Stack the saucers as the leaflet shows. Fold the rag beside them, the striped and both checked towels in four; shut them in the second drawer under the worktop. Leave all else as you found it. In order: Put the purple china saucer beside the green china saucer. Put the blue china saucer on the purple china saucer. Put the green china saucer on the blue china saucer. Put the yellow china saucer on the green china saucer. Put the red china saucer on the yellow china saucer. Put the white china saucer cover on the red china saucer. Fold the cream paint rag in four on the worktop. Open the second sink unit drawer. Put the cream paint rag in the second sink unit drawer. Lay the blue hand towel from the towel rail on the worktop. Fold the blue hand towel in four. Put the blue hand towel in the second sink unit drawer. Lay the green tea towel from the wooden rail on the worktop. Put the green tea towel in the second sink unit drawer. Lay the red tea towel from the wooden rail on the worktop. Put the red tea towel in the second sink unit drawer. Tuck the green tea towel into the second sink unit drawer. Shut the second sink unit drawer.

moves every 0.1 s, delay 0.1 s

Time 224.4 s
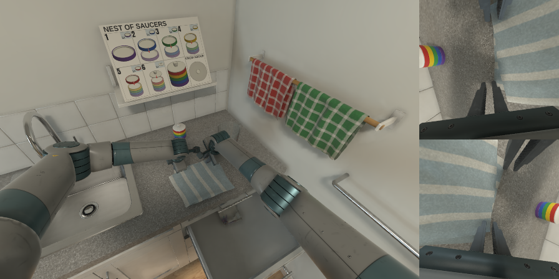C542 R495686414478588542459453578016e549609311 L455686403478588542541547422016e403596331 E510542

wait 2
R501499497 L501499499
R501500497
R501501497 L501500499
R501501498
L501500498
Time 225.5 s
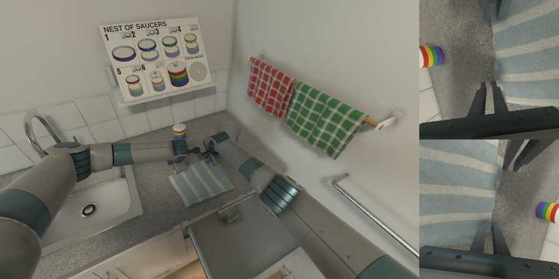C542 R495687414478588542459453578016e548609312 L455687403478588542541547422016e403597331 E510542

hold
hold
L500501499
hold
L501502499
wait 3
R502500498
R503500499
R505500499
R507500500
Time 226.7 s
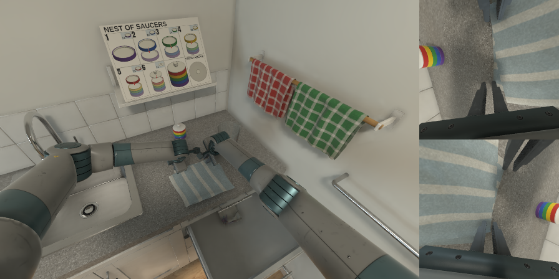C542 R495687415478588542459453578016e548609312 L455687403478588542541547422015e404597331 E510542

R508500500
R508500500 L500502499
R508500500
R508500500
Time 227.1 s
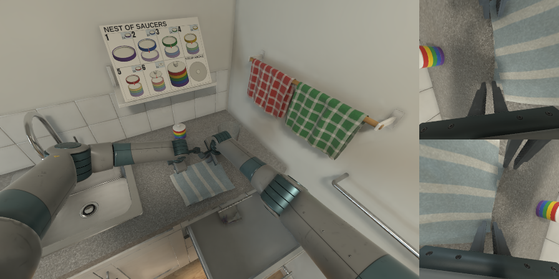C542 R497687415478588542459453578016e549608312 L455687403478588542541547422015e404597331 E510542

R508500500
R508500500 L500502499
hold
R506500499
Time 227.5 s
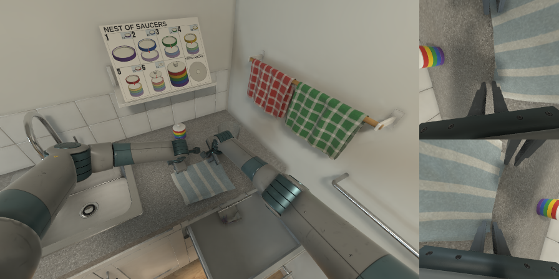C542 R499687416478588542459453578016e550608312 L455687403478588542541547422015e403597331 E510542

hold
hold
hold
hold
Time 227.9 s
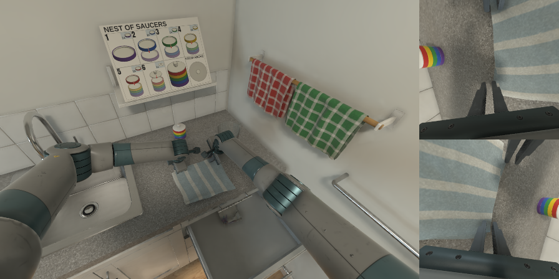C542 R500687416478588542459453578016e550608312 L455687403478588542541547422015e404597331 E510542

hold
R504500498
R506500499
R507500499
R508500500
R509500500
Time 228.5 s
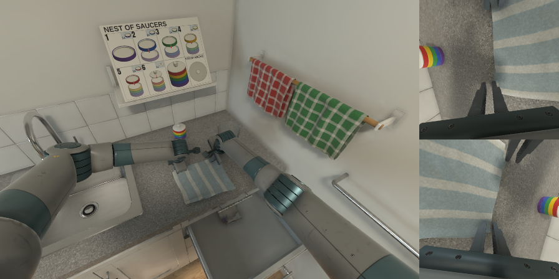C542 R501687416478588542459453578016e551608312 L455687403478588542541547422015e404597331 E510542

R509500500500501500500
R509500500
R508500499
R507500499
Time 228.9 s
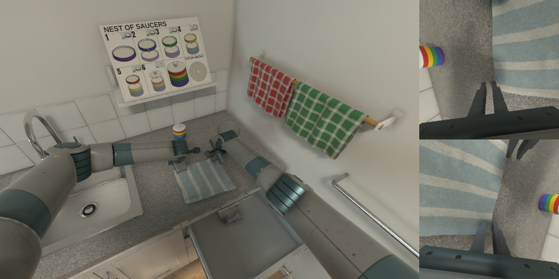C542 R504687417478588542460453578016e553608312 L455687403478588542541547422015e404597331 E510542

hold
R504500499
hold
hold
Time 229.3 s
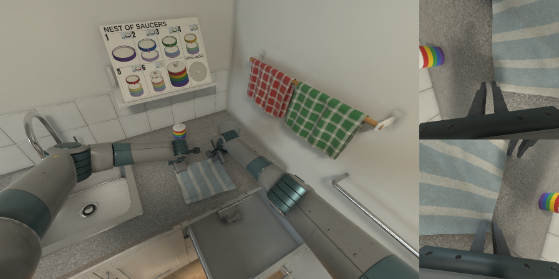C542 R504687417478588542460453578016e553608312 L455687403478588542541547422015e404597331 E510542

R502500498
hold
R502499498500500499500 L500500499
R502492496 L500494498
R503484494 L501485497499501500503
R503478489498505499500 L503478498498505500500
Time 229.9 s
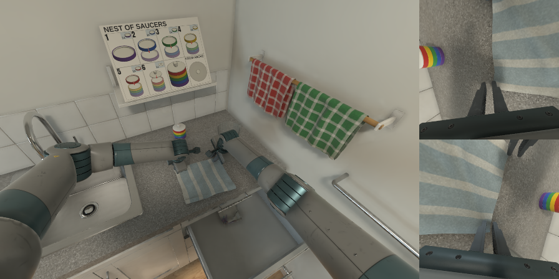C542 R505686416479588542459453579016e555609312 L455687403478588542541547422016e403596331 E510542

R504477484497510500503 L505475499497510500500
R504481479495516500500 L506481499495515500500
R504487477494519500506 L506487501494519499503
R503491476493521500500 L507491503493521499500
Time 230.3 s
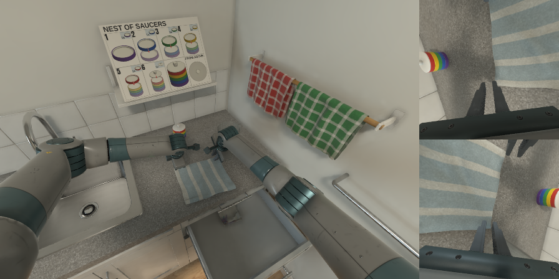C542 R506679412484590541469456584017e560612310 L456680403483590541531544416022e399591332 E510542

R504493476493522499500 L507492504493522499500
R504493475493522499500 L507493504494522500500
R504493475493522499504 L508492503494522499505
R504493474493522500500 L508493502494522499500
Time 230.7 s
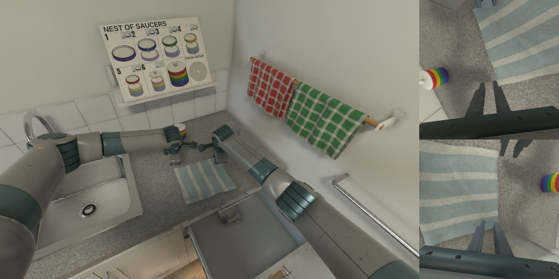C542 R507677404494593536491463593027e559614308 L459678404493593536509537407027e397588332 E510542

R504493473493522500500 L508492502493522499500
R504493473493522499500 L507492502494522500500e504488506
R503494474493522499504 L507493502494522500504
R502494475493522499500 L508494501494522500500
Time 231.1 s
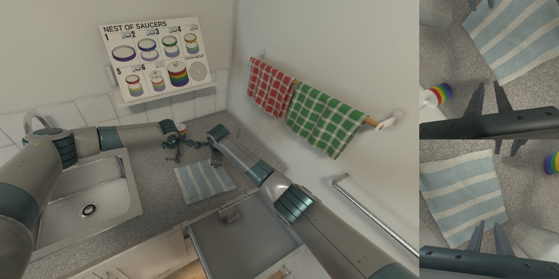C542 R508675396503596529515471594031e557615307 L461676406502595530485530406031e397584333 E510542

R501496475494522500500 L510495501493522500500
R499498475494522502500 L514498499494522502500
R497502476495522504503 L517501498495522504503
R494504477495522505500 L519503497496522505500
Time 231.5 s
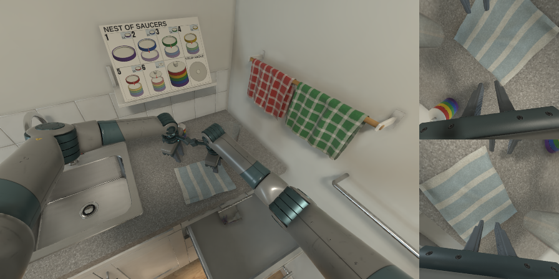C542 R508674388508597521539477589033e554618306 L464675406508597521462523410034e402583335 E510542

R493505477495521505500 L521504496496522505500
R492505478495521505500 L521504496496522505500
R492505478495522505503 L521505495496522506503
R492505478496522505500 L521505495496522506500
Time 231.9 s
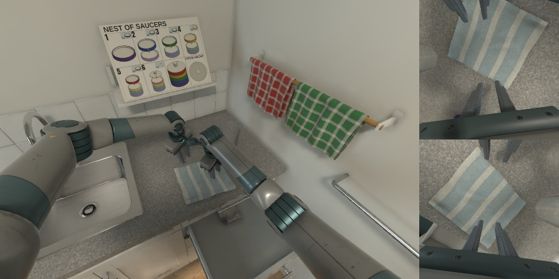C542 R505676381506599514561485578036e551621303 L471677405507599514439515422037e410583338 E510542

R492506478496522505500 L521505496496522506500
R492505478496522505500 L521505496496522506500
R492505478496521505503 L521505496496521505503
R493505480496520505500 L519505496496520505500
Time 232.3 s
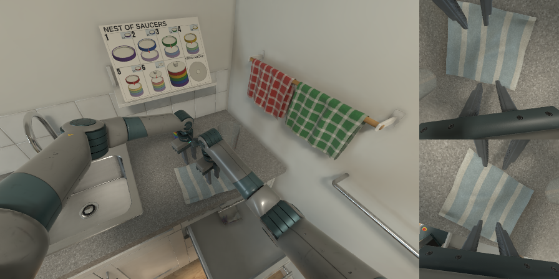C542 R502678374503600508579493561039e548625299 L477679405503600508421507440040e420584341 E510542

R493504482496518505500 L517504496496518505500
R494503486497515504500 L514503497497515504500
R496502488498511503500 L511501497498511503500
R498501492 L507500498
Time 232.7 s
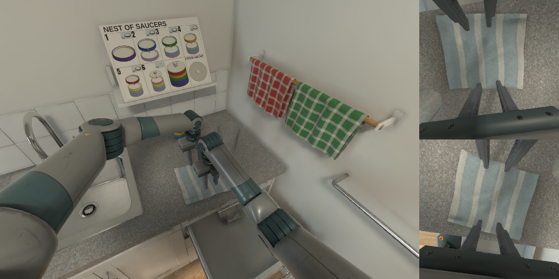C542 R500680369499600504590499544039e546628295 L482681404499600503410501457039e428585342 E510542

R499500495499503501500 L503499498500503501500e510498502
hold
hold
hold
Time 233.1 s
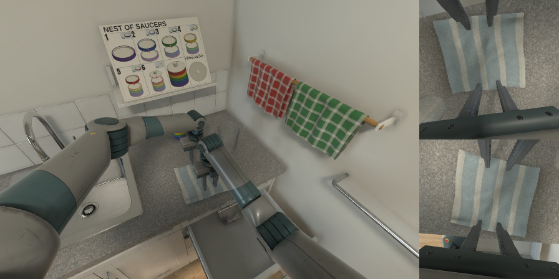C542 R499680368498600503592501540039e545629295 L483681404498600503408500460039e430584343 E510542

hold
R502506499 L502506499
R503514499501501500500 L503513500
R503520499 L503519500
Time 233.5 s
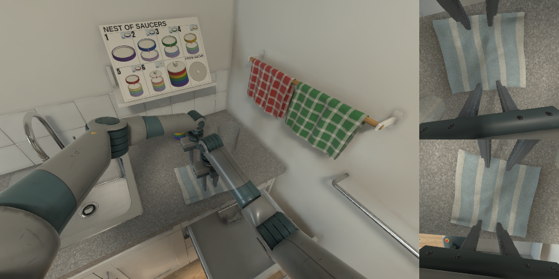C542 R499682368498600503592501540039e545629294 L484683404498600503408500460039e431585342 E510542

R503521499501501499500 L503519500
R502514499 L502513499
R501507499 L501506499
hold
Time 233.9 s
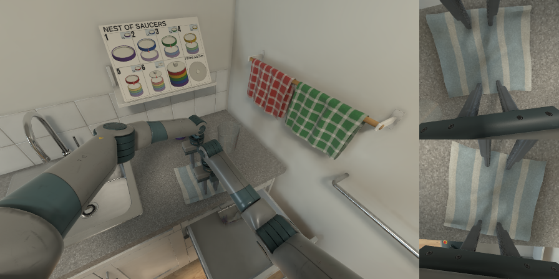C542 R500688368499600503592500539039e545630293 L484688404498600503408500460039e434588341 E510542

hold
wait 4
R502499499
hold
hold
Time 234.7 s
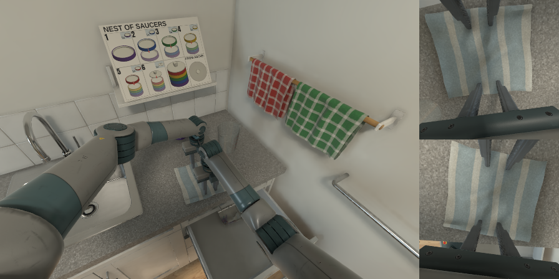C542 R500688368499600503592500539039e545630293 L484688404498600503408500460039e434589342 E510542

R501499499
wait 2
R501500499 L501499498
R501501499 L501500498
R501502499 L501502498
R500503499 L501503499
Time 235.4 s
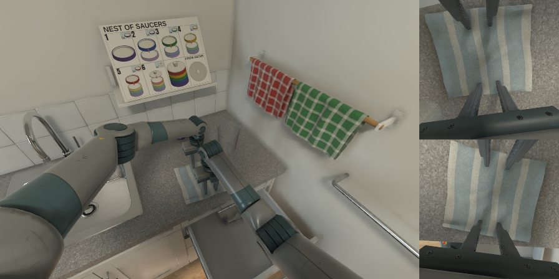C542 R500689368499600503592500539039e545630293 L484688404498600503408500460039e434589341 E510542

R500503499 L501503499
R501504499 L500503499
R501503499 L500503499
hold
